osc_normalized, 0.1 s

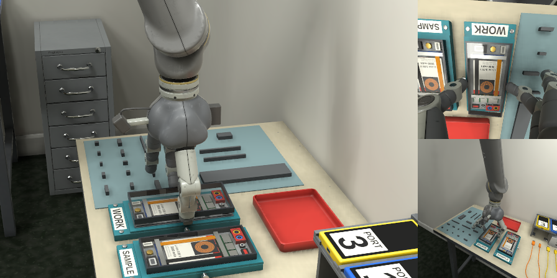R 483 -327 43, 0 0 -100, 19 98 0, 73, tips 0 -51 176, 30 106 171, 0 46 175, -30 105 171. Base. Camera 130 -1182 590, 38 81 -44, 91 -42 1

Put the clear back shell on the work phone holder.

[0.000, 0.000, -0.014, 0.000, 0.000, 0.000, 0.24, 0.000, 0.000, 0.000, 0.000, 0.000, 0.000, 0.000, 0.000, 0.000, 0.000, 0.000, 0.000, 0.000, 0.000, 0.000]
